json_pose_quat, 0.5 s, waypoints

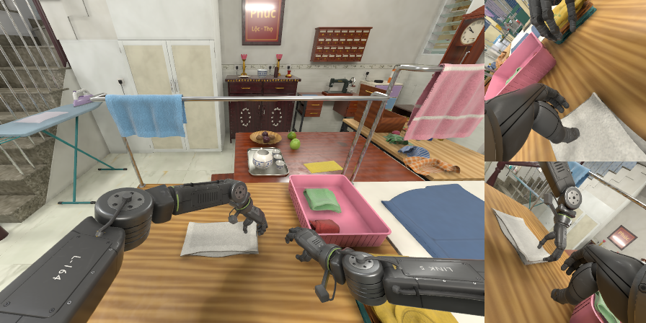R 453 -155 880, 36 19 -91, 81 43 41, 36, tips 13 15 105, 18 63 105, 3 63 105, -11 64 102, -23 65 91. L 556 -40 818, -1 16 -99, -2 99 16, 38, tips 13 -14 105, 17 -65 105, 3 -65 105, -11 -65 102, -23 -67 92. Base. Head 0 32. Camera 144 -2 1381, 85 0 -53, 0 -100 0
{"right": {"position": [0.453, -0.155, 0.880], "rotation": [0.105, 0.503, 0.839, 0.179], "gripper": 0.036, "thumb": [0.013, 0.015, 0.105], "index": [0.018, 0.063, 0.105], "middle": [0.003, 0.063, 0.105], "ring": [-0.011, 0.064, 0.102], "little": [-0.023, 0.065, 0.091]}, "left": {"position": [0.556, -0.040, 0.818], "rotation": [0.002, 0.008, -0.997, -0.080], "gripper": 0.038, "thumb": [0.013, -0.014, 0.105], "index": [0.017, -0.065, 0.105], "middle": [0.003, -0.065, 0.105], "ring": [-0.011, -0.065, 0.102], "little": [-0.023, -0.067, 0.092]}, "base": [0.000, 0.000, 0.000], "head": [0.001, 0.557]}

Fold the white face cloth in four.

{"right": {"rotation": [0.105, 0.504, 0.839, 0.179], "gripper": 0.035}, "left": {"position": [0.556, -0.041, 0.796], "rotation": [0.002, 0.003, -0.996, -0.085], "thumb": [0.012, -0.014, 0.104], "index": [0.017, -0.065, 0.106]}, "head": [0.001, 0.559]}
